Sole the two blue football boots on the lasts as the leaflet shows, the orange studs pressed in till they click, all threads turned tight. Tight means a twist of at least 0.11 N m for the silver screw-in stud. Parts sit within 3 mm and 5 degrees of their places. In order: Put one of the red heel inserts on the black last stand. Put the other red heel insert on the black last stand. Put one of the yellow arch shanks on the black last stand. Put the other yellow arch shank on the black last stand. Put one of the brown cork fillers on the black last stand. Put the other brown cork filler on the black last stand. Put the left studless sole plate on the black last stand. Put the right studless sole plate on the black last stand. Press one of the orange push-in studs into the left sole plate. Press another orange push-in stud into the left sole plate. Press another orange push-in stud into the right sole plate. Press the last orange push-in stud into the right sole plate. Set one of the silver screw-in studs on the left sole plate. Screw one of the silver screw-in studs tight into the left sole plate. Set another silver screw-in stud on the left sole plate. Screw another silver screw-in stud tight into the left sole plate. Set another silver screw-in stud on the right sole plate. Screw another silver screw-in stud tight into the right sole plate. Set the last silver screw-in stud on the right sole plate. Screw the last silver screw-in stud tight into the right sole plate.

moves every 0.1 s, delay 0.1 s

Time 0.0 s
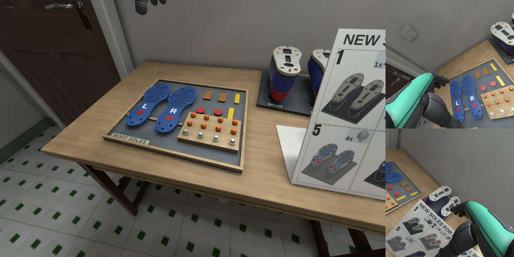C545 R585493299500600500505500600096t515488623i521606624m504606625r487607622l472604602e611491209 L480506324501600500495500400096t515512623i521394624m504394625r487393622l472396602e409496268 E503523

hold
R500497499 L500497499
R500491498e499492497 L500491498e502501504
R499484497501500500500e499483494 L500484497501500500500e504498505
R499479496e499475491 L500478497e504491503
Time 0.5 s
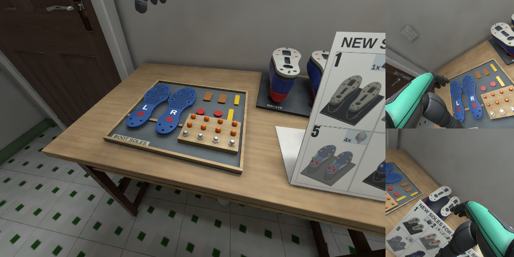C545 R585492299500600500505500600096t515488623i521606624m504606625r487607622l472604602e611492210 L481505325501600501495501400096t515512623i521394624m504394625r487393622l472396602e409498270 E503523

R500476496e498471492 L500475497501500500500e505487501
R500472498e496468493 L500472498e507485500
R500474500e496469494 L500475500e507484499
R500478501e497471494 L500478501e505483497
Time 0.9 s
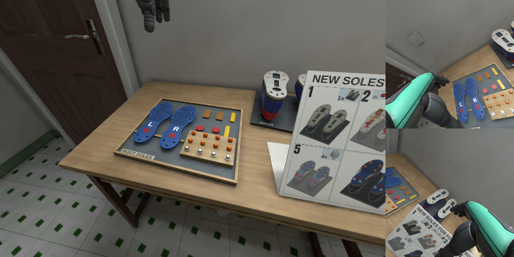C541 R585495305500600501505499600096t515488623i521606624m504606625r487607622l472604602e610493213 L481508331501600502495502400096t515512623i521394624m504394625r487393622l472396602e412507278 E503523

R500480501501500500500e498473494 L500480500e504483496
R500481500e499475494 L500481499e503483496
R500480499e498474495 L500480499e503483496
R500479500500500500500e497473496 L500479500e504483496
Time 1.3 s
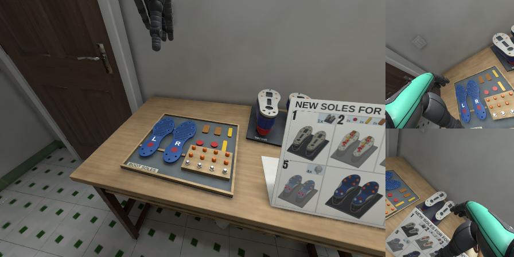C537 R586499311500600501506499600096t515488623i521606624m504606625r487607622l472604602e609494217 L481512337501600502495502400096t515512623i521394624m504394625r487393622l472396602e414512282 E503523

R500480501e498474496 L500481501e504484496
R500481501e498475496 L500481501e504483496
R500481500e498475497 L500481501e504484496
R500481500e498476497 L500481500e505484497
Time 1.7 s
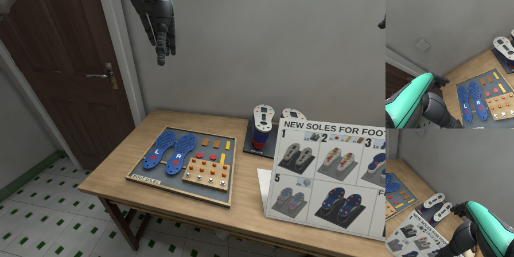C534 R586502317500600501505499600096t515488623i521606624m504606625r487607622l472604602e608495221 L482515343501600502495502400096t515512623i521394624m504394625r487393622l472396602e417516286 E503523

R500481501e498476498 L500482500e504485497
R500481501e498476498 L500482501e505485497
R500481501500500500500e498476498 L500481501e506485497
R500481501e498476499 L500481501e506485498
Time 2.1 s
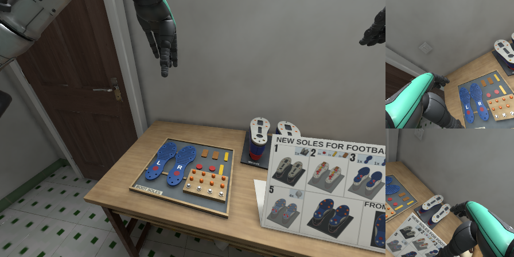C532 R586505322500600501506499600096t515488623i521606624m504606625r487607622l472604602e608495225 L482518348501600502495502400096t515512623i521394624m504394625r487393622l472396602e419521290 E503523

R500483501e498477499 L500483501499500500500e507487498
R500486502500500500500e499479499 L500487501e506490499
R500492502e501485500 L500493501e505497500
R500498502499500500500 L500498501e505503502
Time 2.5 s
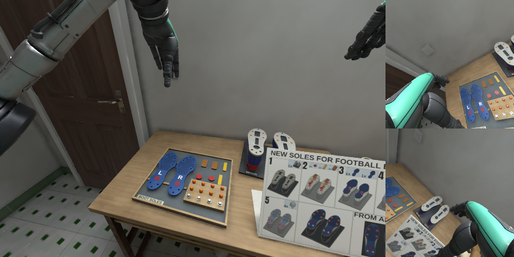C529 R587509328500600501506500600096t515488623i521606624m504606625r487607622l472604602e607496229 L482522353501600501495501400096t515512623i521394624m504394625r487393622l472396602e422526294 E503523

L500501501
hold
hold
hold
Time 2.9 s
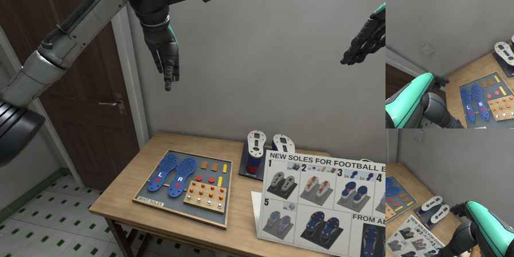C529 R587510328500600499506501600096t515488623i521606624m504606625r487607622l472604602e607495229 L482523354501600500495500400096t515512623i521394624m504394625r487393622l472396602e423528294 E503523

hold
Lr500502501
Li501500500m501500500r500525500l501510505
Li502500500m502500500r501555484l504540505
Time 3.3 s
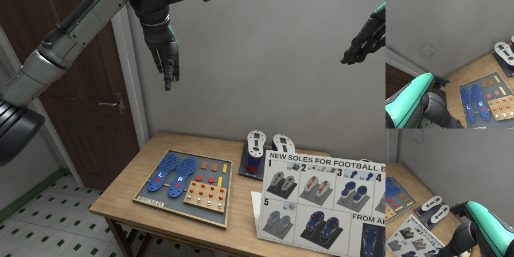C529 R587510328500600500506500600096t515488623i521606624m504606625r487607622l472604602e607495230 L482523354501600501495501400096t515512623i521394624m504394625r488395622l472396602e423528295 E503523

Lr502560458l507562484
Li502500500r502539446l506553457
Ll503526456
Ll500503472
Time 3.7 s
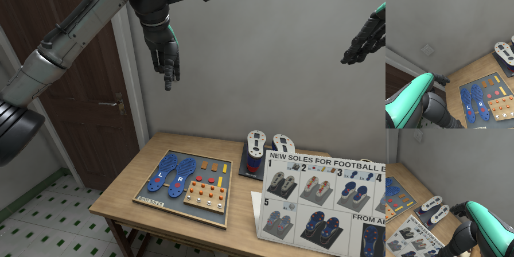C529 R587510328500600500506500600096t515488623i521606624m504606625r487607622l472604602e607495229 L482523354501600501495501400096t515512623i523395624m506394625r489460575l479462578e423528295 E503523

Lr500500496l500500493
Ll501500498 B501500499
Ll501500498 B504498494
B510494485
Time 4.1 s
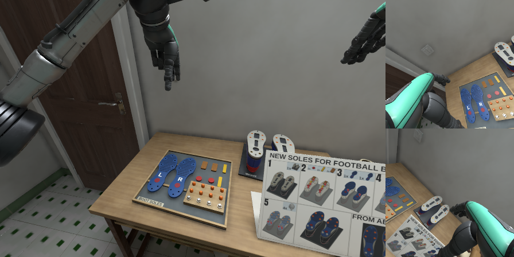C529 R587510328500600500506500600096t515488623i521606624m504606625r487607622l472604602e607495230 L482523354501600501495501400096t515512623i524395624m506394625r490460567l479462562e423528294 E503523

B517491475
B523488466
B528484459
B532481452
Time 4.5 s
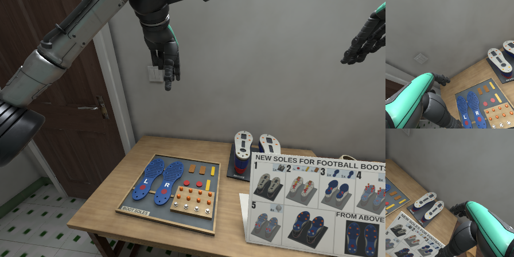C529 R587510328500600500506500600096t515488623i521606624m504606625r487607622l472604602e606495230 L482523354501600501495501400096t515512623i524395624m506394625r490460567l479461560e421528292 E503523

B534480447
B536479445
B536479445
B535479446
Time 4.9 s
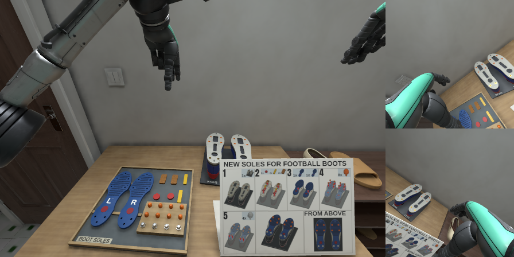C529 R587510328500600500506500600096t515488623i521606624m504606625r487607622l472604602e606495230 L482523354501600501495501400096t515512623i524395624m506394625r490460567l479461560e420528291 E503523

B533481450
B530483455
B525486462
R498498497 B520489471
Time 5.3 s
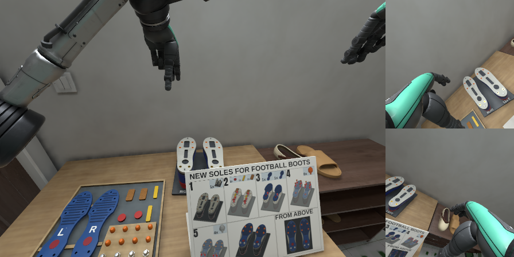C529 R587510328500600499506501600096t515488623i521606624m504606625r487607622l472604602e606495229 L482523354500600500495500400096t515512623i524395624m506394625r490460567l479461560e421527291 E503523

B513493481
B506497491
hold
hold
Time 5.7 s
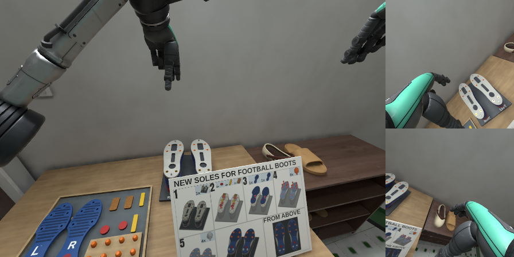C529 R587510328499600499506501600096t515488623i521606624m504606625r487607622l472604602e606495229 L482523354500600500495500400096t515512623i524395624m506394625r490460567l479461560e423527294 E503523

hold
hold
hold
hold
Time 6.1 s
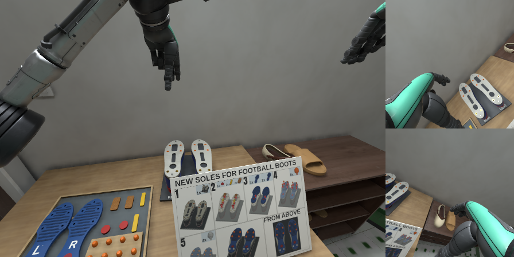C529 R587510328500600500506500600096t515488623i521606624m504606625r487607622l472604602e607495229 L482523354501600501495501400096t515512623i524395624m506394625r490460567l479461560e423527295 E503523

hold
hold
hold
E501501
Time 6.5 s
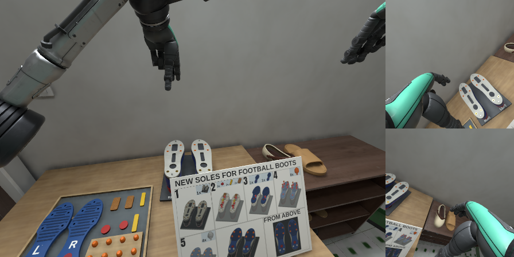C529 R587510328500600500506500600096t515488623i521606624m504606625r487607622l472604602e607495229 L482523354501600501495501400096t515512623i524395624m506394625r490460567l479461560e423528295 E503523

E514513
E537535
E560556
E567563
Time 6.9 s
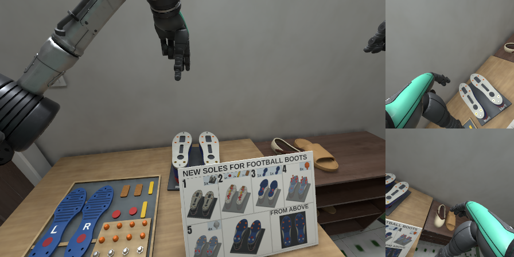C534 R595508321500600500514500599096t515488623i521606624m504606625r487607622l472604602e607493220 L493521355501600501487501401096t515512623i524395624m506394625r490460567l479461560e429526301 E508527

E551548
hold
hold
hold
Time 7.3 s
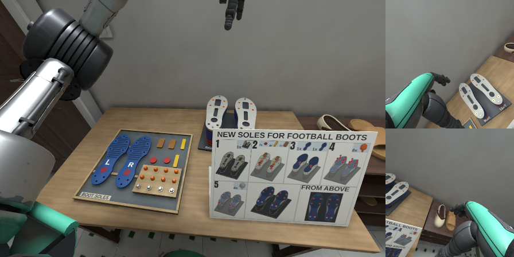C544 R613503300500600500534500594096t515488623i521606624m504606625r487607622l472604602e604488199 L520516354501600500467501406096t515512623i524395624m506394625r490460567l479461560e446521314 E520539

hold
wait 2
L494510498500504500500t500498500i500504501m500502500
L488523497500509500500t500493501i500510501m500507500
L481535496500513500500t500489501i500514501m500512500
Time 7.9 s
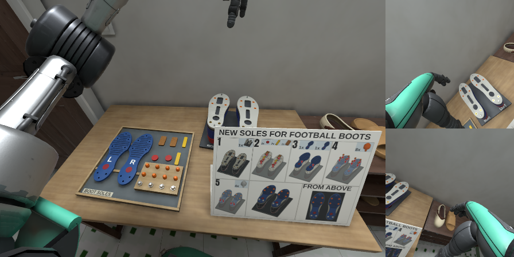C545 R613503299500600500535500594096t515488623i521606624m504606625r487607622l472604602e604488199 L520518354501600500464501407096t515512623i524395625m506394625r490460567l479461560e445522315 E520539

L476541494499516500500t500485501i500512500m500512500
L474545493499517500500t500488500i500511500m500512500
L474546493499518501500t500488500i500511500m500512500
L475547493499518501500t500487500i500511500m500512500
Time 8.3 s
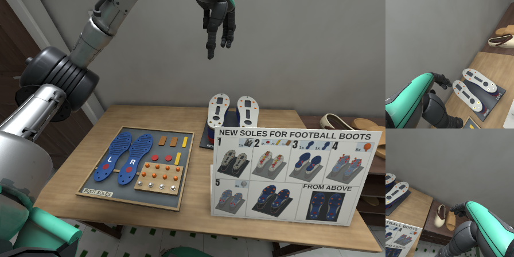C545 R613503299500600500535500594096t515488623i521606624m504606625r487607622l472604602e604488199 L511535352501600500444501417072t515496624i524411626m506408625r490460567l479461560e430537315 E520539

L475547493499518500500t500487500i500511500m500512500e457526482
L475547493499518500500t500489500i500505500m500511500e458521479
L474546493499518500500t500498500i500505500m500505500
L474546493499518500500t500498500m500504500
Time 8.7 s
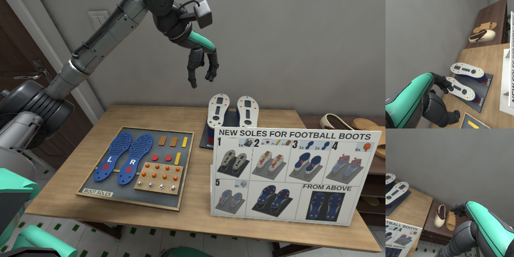C545 R613503299499600500535500594096t515488623i521606624m504606625r487607622l472604602e604488199 L500555349500600500424500435044t515482624i524424626m506423625r490460567l479461560e412548308 E520539

L475547493500518500500r500500499
L475547493500518500500t501488498i499506499m500506499r500500497l500499498
L475546493499518501500t500499500i500501500m500501500r501500500l500500499
L475546493499518501500t500501500
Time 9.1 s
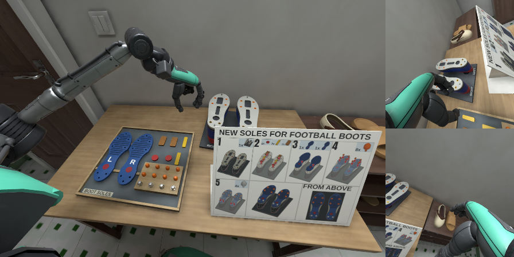C545 R613503299500600500535500594096t515488623i521606624m504606625r487607622l472604602e604488199 L489575346500600500410500457036t515479624i524428625m506428625r490460566l479461560e398553297 E520539

L475547493499518500500t499504501r500500501
L474547493500518500500
L474547493500518500500i500499500
L475547494500518500500
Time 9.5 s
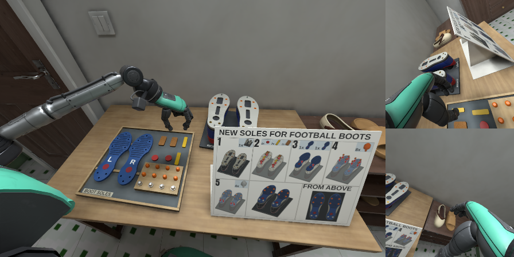C545 R613503299500600500535500594096t515488623i521606624m504606625r487607622l472604602e604488199 L478596343499600500401499483036t515479624i524428626m506428625r490460566l479461559e390555289 E520539

L476546494500518500500
L479542494499516501500
L483537495500514501500
L489530497500508500500
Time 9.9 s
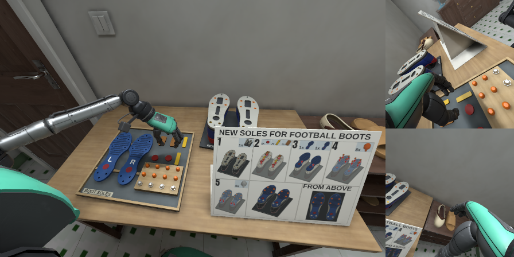C545 R613503299500600500535500594096t515488623i521606624m504606625r487607622l472604602e604488199 L468615341498600500400498508037t515479625i524427626m506428625r490460566l479461559e389558285 E520539

L495523499e502504500
L499513499
L500504500
hold
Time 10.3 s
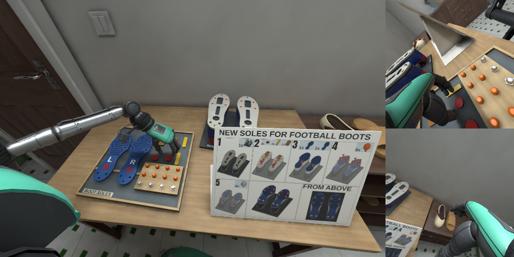C545 R613503299500600500535500594096t515488623i521606624m504606625r487607622l472604602e604488199 L465626340499600500401499515037t515479625i524427626m506428625r490460566l479461559e390560285 E520539

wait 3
L500499500
hold
L500499500
L500499500
hold
hold
L499507500
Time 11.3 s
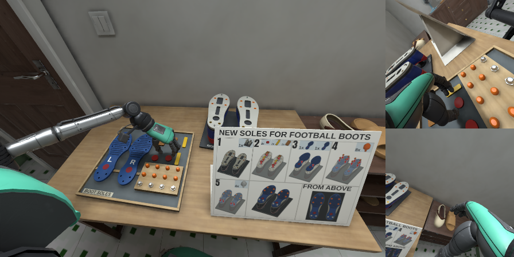C545 R613503299500600500535500594096t515488623i521606624m504606625r487607622l472604602e604488199 L465626340498600500401498515037t515479625i524427626m506428625r490460566l479461559e389560285 E520539

L498514499
L498517499
L498515500
L498511499500500501500
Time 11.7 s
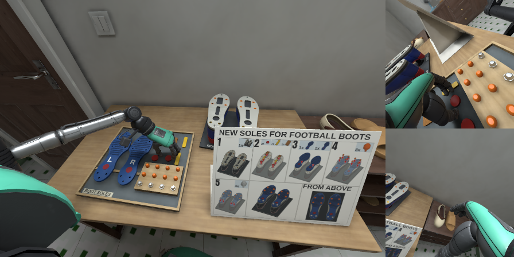C545 R613503299500600500535500594096t515488623i521606624m504606625r487607622l472604602e604488199 L465631340498600500401499515037t515479625i524427626m506428625r490460566l479461559e390562285 E520539

L499507499
L500503500
L500501500
hold
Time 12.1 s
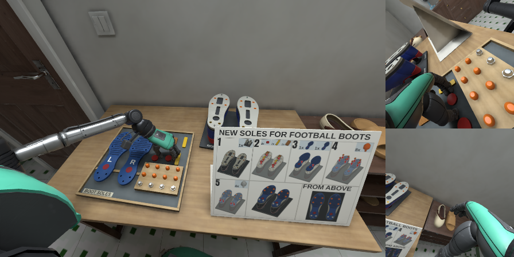C545 R613503299500600500535500594096t515488623i521606624m504606625r487607622l472604602e604488199 L464634340498600500401498515037t515479625i524427625m506428625r490460566l479461559e391563285 E520539

Lt500496500i500503500m500503500
Lt500494500i500505500m500505500
Li500506500
Lt500495500i500506500m500505500
Lt500495500i500506500m500505500
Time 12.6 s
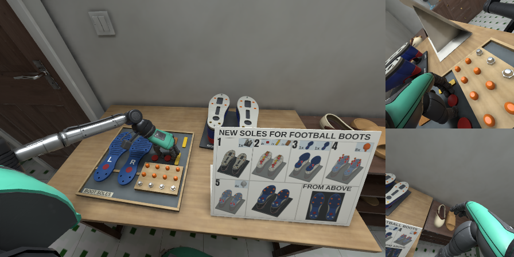C545 R613503299500600500535500594096t515488623i521606624m504606625r487607622l472604602e604488199 L464634340498600500401498515027t515474625i524432626m506432625r490460566l479461559e391563285 E520539

Lt500495500i500506500m500505500
Lt500497499i500502499m500501499
Lt501491497i499504498m500503498r500500499l500499499
Lt501486496i499506498m500505498r500500497l501500497
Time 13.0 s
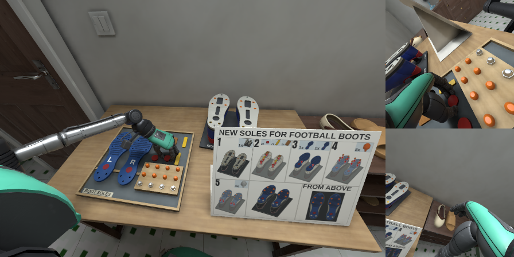C545 R613503299500600500535500594096t515488623i521606624m504606625r487607622l472604602e604488199 L464634340498600500401498515024t515473625i524435626m506434625r490460566l479461559e391563285 E520539

Lt501485496m500506498l501499497
Li499507498r500500497
L501499500i499508498m500507498r500500497l501499498
L501498500l500500498
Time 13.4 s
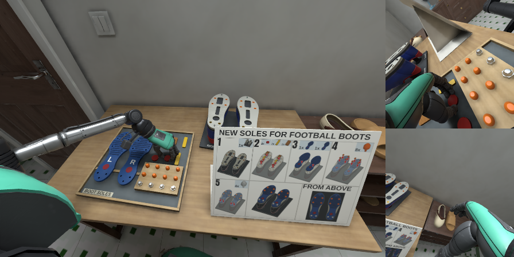C545 R613503299500600500535500594096t515488623i521606624m504606625r487607622l472604602e604488199 L464634340498600500401498515021t515471624i524435625m506435625r490460563l479460556e391563285 E520539

L500497500r500500497l500500498
L499497499
L500497500t502489497i499506499m500505498r500499497l500499498
L500496500l500499498
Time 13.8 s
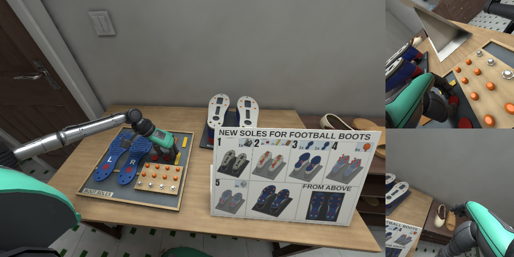C545 R613503299500600500535500594096t515488623i521606624m504606625r487607622l472604602e604488199 L464633340498600500401498515014t515467623i524438625m506438625r490460560l479460554e390563285 E520539

L500492500r500499498l500499498
L501487500i499506498r500499498
L505477502500498500500
L512468503500497500500
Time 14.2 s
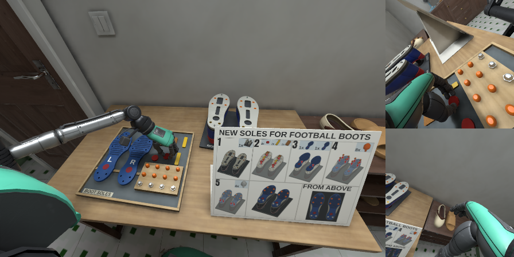C545 R613503299500600500535500594096t515488623i521606624m504606625r487607622l472604602e604488199 L465628340498600500401498515014t515467624i524438625m506438624r490459557l478459552e390561285 E520539

L524465507500494500500r499499499l500499499
L535467509500492500500
L541467510500491500500
L541467510500491500500
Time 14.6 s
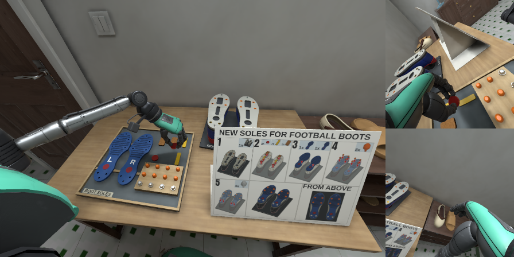C545 R613503299500600500535500594096t515488623i521606624m504606625r487607622l472604602e604488199 L476614343498600500400498505014t515467624i524439625m506438624r490458556l478458551e393561289 E520539

L542469511501491500500
L543472511501490500500e528502522
L546477512500489500500e531501523
L548483513500489499500
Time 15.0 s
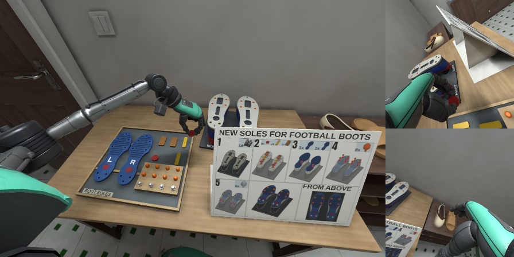C545 R613503299500600500535500594096t515488623i521606624m504606625r487607622l472604602e604488199 L495601348497600500400497491014t515467624i524439625m506438624r490458556l478458551e404563298 E520539

L550490513501488499500
L551495513501488500500
L551499513501488500500
L551500513501488500500
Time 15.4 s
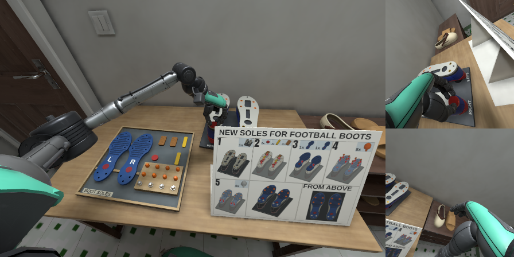C545 R613503299500600500535500594096t515488623i521606624m504606625r487607622l472604602e604488199 L516597353498600499403497474014t515467624i524439625m506438624r489458556l478458551e420564306 E520539

L551500513501488499500
L551501513501488499500
L548501512501488500500
L543502511501489500500
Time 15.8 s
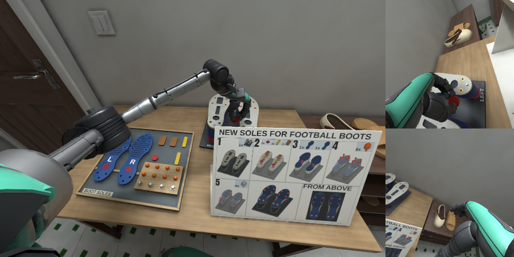C545 R613503299500600500535500594096t515488623i521606624m504606625r487607622l472604602e604488199 L538597359498600498410497457014t515467624i524439625m506438624r489458556l478458551e441564311 E520539

L532505508501492499500
L521510505501496499500
L510508503
L502503501501499500500
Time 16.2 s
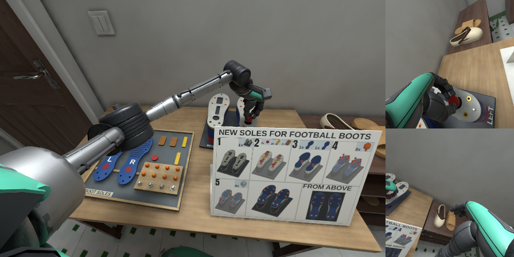C545 R613503299500600500535500594096t515488623i521606624m504606625r487607622l472604602e604488199 L550600362498600498414497449014t515467624i524439625m506438624r489458556l478458551e456562311 E520539

hold
hold
hold
L500500500
L500502501
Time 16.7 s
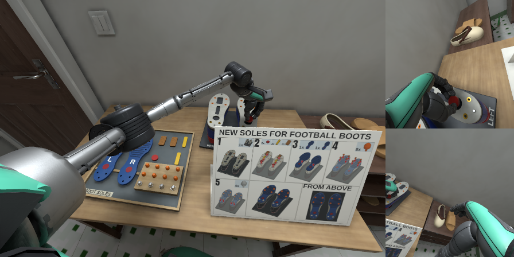C545 R613503299500600500535500594096t515488623i521606624m504606625r487607622l472604602e604488199 L551600362498600499415498448014t515467624i524439625m506438624r490458556l478458551e457562310 E520539

L500506501
L500508500
L500506500
L500504500
